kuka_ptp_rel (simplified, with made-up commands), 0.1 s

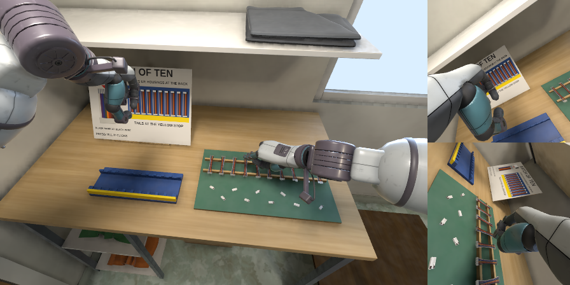R joints 93 66 -95 125 26 -36 27, 642 -184 78, 42 -9 -90, 55 81 17, 0, tips 44 95 117, 40 131 153, 7 49 80. L joints 78 54 -40 130 53 -97 53, 629 214 303, 0 0 -100, -100 5 0, 9, tips 24 -37 133, 26 -79 135, 9 -54 93. Torso joints 470. Base. Head 0 46. Camera 202 0 631, 70 0 -72, 0 -100 0

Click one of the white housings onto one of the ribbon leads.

L: PTP_REL {A1 0.08, A2 -0.19, A3 -0.23, A4 -0.08, A5 0.19, A6 0.04, A7 -0.61}
L: GRIP(8.8)
